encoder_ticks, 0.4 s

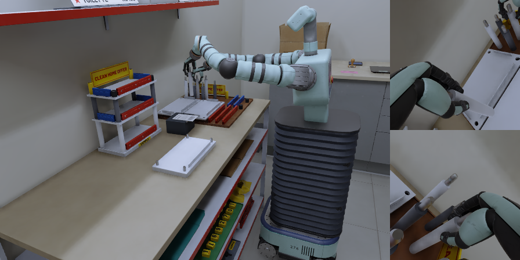R joints 83 31 -49 50 63 -70 55, 753 -155 1008, 17 0 -99, 99 0 17, 21, tips 13 23 104, 18 55 106, 4 57 105. L joints 97 49 -60 73 101 -88 56, 653 136 1127, 0 0 -100, -97 26 0, 14, tips 13 -24 104, 18 -49 105, 3 -52 105. Torso joints 241. Base. Camera -89 1594 1507, 41 -82 -40, -90 -43 -5
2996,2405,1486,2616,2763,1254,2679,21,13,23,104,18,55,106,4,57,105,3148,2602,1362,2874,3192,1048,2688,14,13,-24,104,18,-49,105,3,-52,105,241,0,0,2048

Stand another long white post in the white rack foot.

2996,2404,1486,2616,2763,1255,2679,3,13,27,104,18,49,106,4,53,105,3149,2602,1362,2873,3192,1048,2688,0,13,-38,100,17,-42,103,4,-44,102,241,0,0,2048
